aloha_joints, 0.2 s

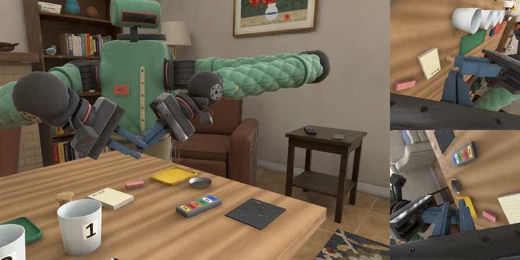R joints 78 15 -71 72 -56 81 -159, 829 171 133, -46 68 -57, 32 -48 -82, 15. L joints 98 60 -102 114 99 -29 -98, 800 173 133, 44 -69 -57, 33 -47 82, 1. Torso joints 507. Camera 1423 307 297, -98 -2 -20, -2 100 0
[1.715, 1.042, -1.780, 1.983, 1.723, -0.502, -1.702, 0.01, 1.355, 0.258, -1.231, 1.256, -0.969, 1.413, -2.783, 0.14, 0.507]

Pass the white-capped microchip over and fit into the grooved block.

[1.715, 1.042, -1.780, 1.983, 1.723, -0.502, -1.702, 0.03, 1.355, 0.259, -1.231, 1.258, -0.969, 1.414, -2.781, 0.10, 0.507]
